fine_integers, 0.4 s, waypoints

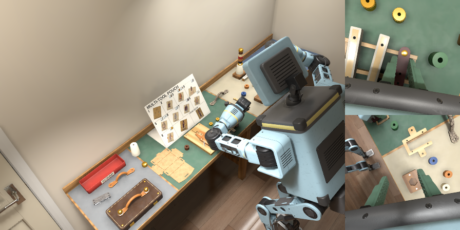R 505 -298 1023, 6 32 -95, 98 -21 -1, 60. L 507 -31 824, 36 4 -93, 9 -100 0, 23. Base. Camera -365 1059 2213, 59 -43 -68, -66 -74 -11
50516,-29847,102336,-22575,-18291,-3651,6043,50661,-3143,82357,-30644,-1331,-5763,2308,0,0,0

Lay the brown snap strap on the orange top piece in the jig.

50471,-29803,102253,-22575,-18291,-3652,6043,50819,-2819,85591,-30618,-1467,-5759,1710,8,-8,0
